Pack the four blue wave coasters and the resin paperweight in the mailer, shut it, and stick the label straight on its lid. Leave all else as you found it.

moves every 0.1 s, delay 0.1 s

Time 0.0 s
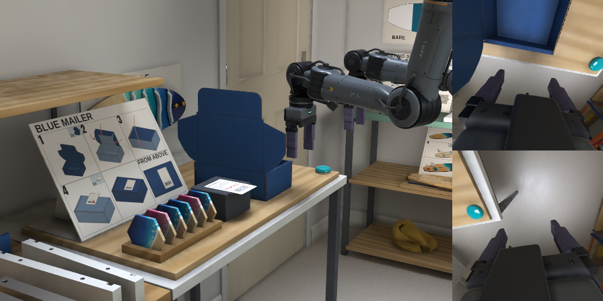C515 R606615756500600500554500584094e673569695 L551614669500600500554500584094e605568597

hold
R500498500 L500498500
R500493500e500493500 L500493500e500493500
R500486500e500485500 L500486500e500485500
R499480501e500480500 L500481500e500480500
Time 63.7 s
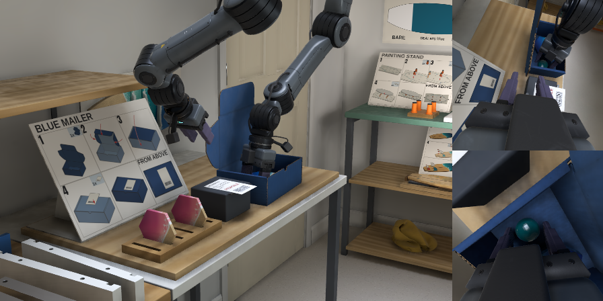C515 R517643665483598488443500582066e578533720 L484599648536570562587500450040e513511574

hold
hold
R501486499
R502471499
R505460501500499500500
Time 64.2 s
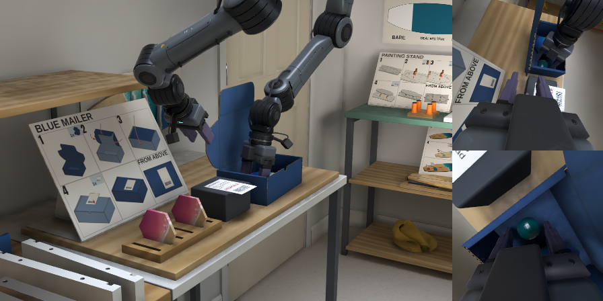C515 R517638665483598488443500582066e579533722 L484599648536570562587500450040e513511574

R508452504499498500496e522501528
R512450514498496501500
R515454527497493503490
R520462538496490504500
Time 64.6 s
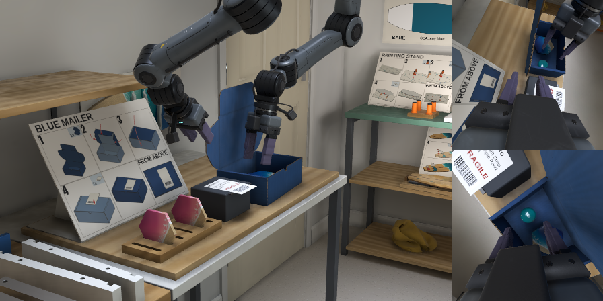C515 R521617669482597485439501579066e590534734 L484599648536570562587500450040e513511574

R522469544496489504485
R522472546496488504500
R522473546495487504494
R523473547495487504500
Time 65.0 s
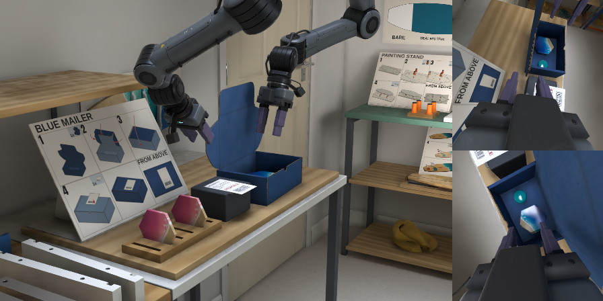C515 R530603688479595475426501567045e607529752 L484599648536570562587500450040e513511574

R522474547495488504496
R516476549496489503500
R507479550496490503500
R491487547
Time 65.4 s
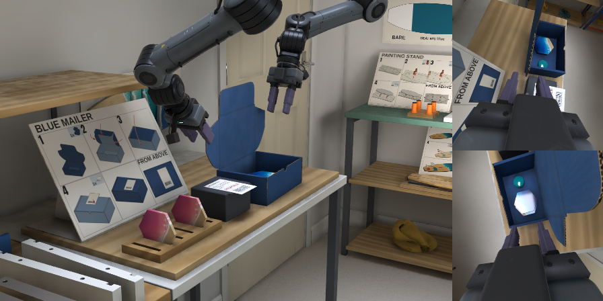C515 R538592710478591466415500553041e616516772 L484599648536570562587500450040e513511574

R479495541499498500500
R477499530
R484500521
R492501511
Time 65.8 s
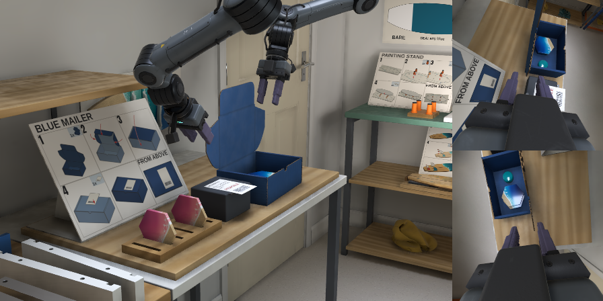C515 R530589726479591463413500550041e612509781 L484599648536570562587500450040e513511574

hold
hold
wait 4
R501500500
hold
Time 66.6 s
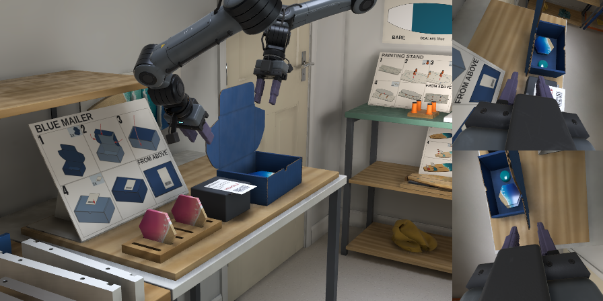C515 R529589727479591463413500550041e611509781 L484599648536570562587500450040e513511574

hold
hold
R498508497500499500493 L502504504500500500494
R496516493500499500482 L504509508501500500483
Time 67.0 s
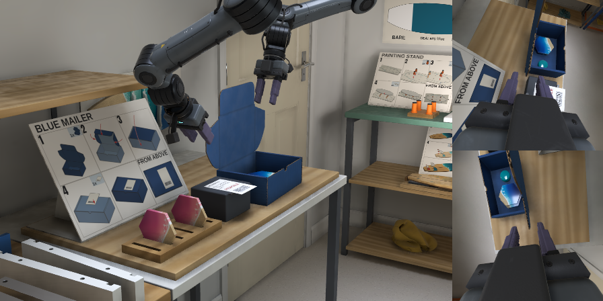C515 R529590727479591463413500550041e611509781 L484599648536570562587500450040e513511574

R495518492500499501500 L506513511
R495518492500499501475 L508514512500500501476
R496517494 L507513512
R497513494 L505510509
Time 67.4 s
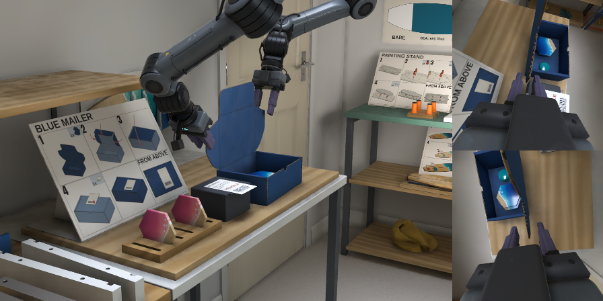C515 R527598724479590463412499548041e609514777 L487604653535569563587501450017e513513578

R498507497 L502505505
hold
hold
R501500500500500500484 L499500500500500500484
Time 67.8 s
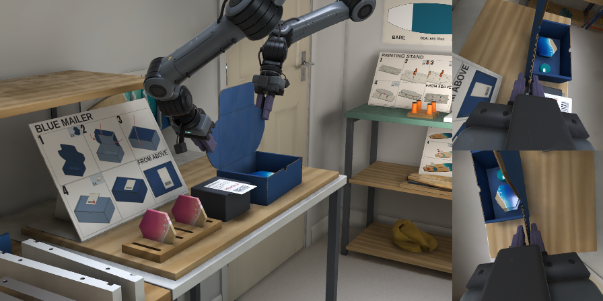C515 R526601723479590463412499548016e608515775 L488606655535569563587501450016e514514581

hold
R500500500 L500500500
hold
hold
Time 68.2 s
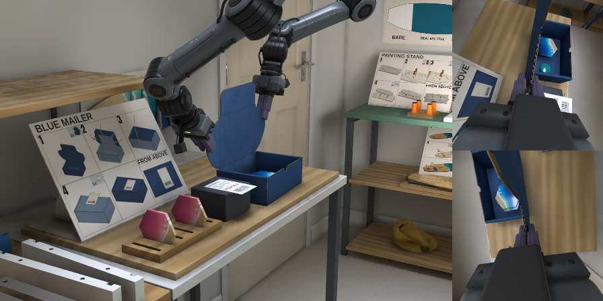C515 R526601722479590463412499548006e608515775 L488606655535569563587501450015e514514581

hold
hold
hold
R502500499500507500500 L503500499500494500500
R504500497500514500500 L506500498500487499500
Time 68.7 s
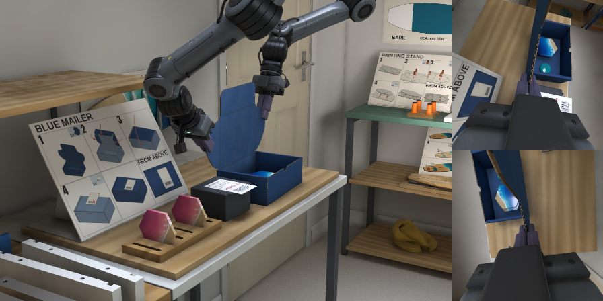C515 R526601723478590463413499550006e608515775 L487606655534569563587501452006e514514581

R507500494500520499500 L510501497500482499500
R507500493500524499500 L510500498500477500500
R506500492500526500500 L513500498500474500500
R506500490500527500500 L514500499501473500500
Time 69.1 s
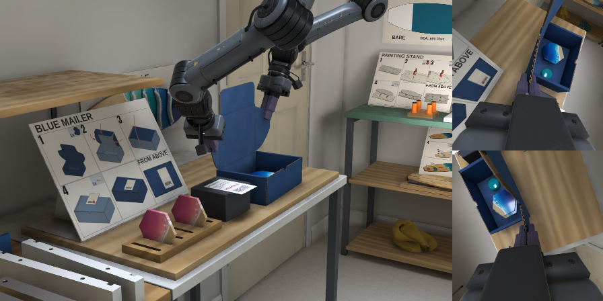C515 R529601721468590471433500574006e617516772 L491606654514570570598500480006e528518568

R504500490500527500500 L513500501501473500500
R503500489500527500500 L513500503500473500500
R503500488500527500500 L512500504500473501500
R502500488500527500500 L512500506501473501500
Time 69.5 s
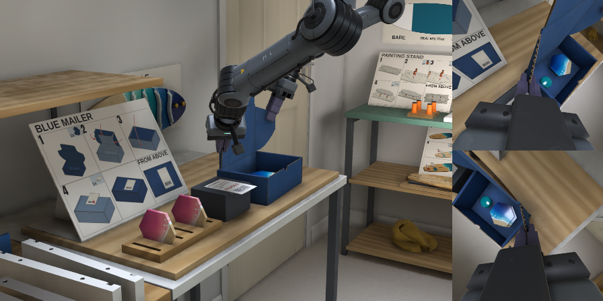C515 R531601717459590487470500595006e628517763 L497606654485570570598500521006e550521559

R501500488501527500500e503511474 L512500507501472500500
R499500488501527500500e496514474 L511500508500472500500
R498500488500526500500e490516471 L511500508500473501500
R497500488500526500500 L510500509500473501500
